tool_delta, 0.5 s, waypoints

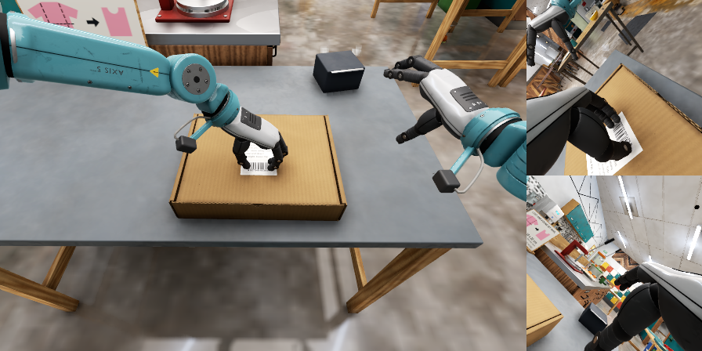R 238 287 381, -21 71 67, -22 -70 68, 96, tips 15 -12 123, 21 106 124, 4 106 125. L -9 409 350, 0 100 9, -100 0 0, 35, tips 15 -22 125, 21 -72 125, 4 -72 125. Base. Head 0 52. Camera 487, 0 79 62, 100 0 0

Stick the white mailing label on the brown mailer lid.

R500500500t500500500i500500500m500500500 L501500506500500500501t500500500i500498501m500500500
